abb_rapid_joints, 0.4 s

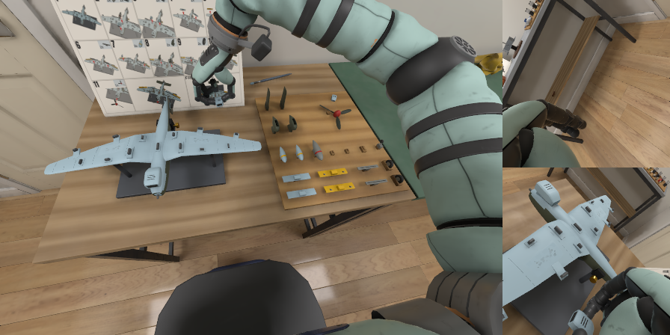R joints 103 44 -60 89 131 -96 9, 528 -13 956, 0 -20 -98, 3 98 -20, 5, tips 14 26 90, 15 50 92, 5 38 53. L joints -66 56 56 142 78 -105 122, 147 556 814, -21 -1 -98, -15 -99 4, 81, tips 13 10 103, 18 -89 104, 3 -90 105. Torso joints 136. Base. Camera 211 -13 1224, 48 -13 -87, -18 -98 5
T_ROB_R: MoveAbsJ [102.7,44.0,-59.8,88.8,131.4,-95.8,8.7], vmax, fine, tool0;
T_ROB_R: g_MoveTo 5.1;
T_ROB_R: Set_thumb [14.3,25.9,89.9];
T_ROB_R: Set_index [15.3,49.6,91.8];
T_ROB_R: Set_middle [5.3,37.8,52.8];
T_ROB_L: MoveAbsJ [-66.4,55.5,56.1,142.0,77.5,-104.8,121.7], vmax, fine, tool0;
T_ROB_L: g_MoveTo 80.6;
T_ROB_L: Set_thumb [12.7,10.3,103.3];
T_ROB_L: Set_index [17.8,-89.1,104.3];
T_ROB_L: Set_middle [3.4,-89.5,105.2];
Set_torso [135.7];
Set_base [0.0,0.0,0.0];

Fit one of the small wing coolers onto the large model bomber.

T_ROB_R: MoveAbsJ [110.5,31.2,-64.3,84.6,129.3,-95.1,17.7], vmax, fine, tool0;
T_ROB_R: g_MoveTo 0.0;
T_ROB_R: Set_thumb [14.5,29.8,88.2];
T_ROB_R: Set_index [16.1,44.8,89.7];
T_ROB_R: Set_middle [5.3,37.3,53.4];
T_ROB_L: MoveAbsJ [-66.5,55.5,56.2,142.1,77.6,-104.8,121.7], vmax, fine, tool0;
Set_base [0.0,0.2,0.0];
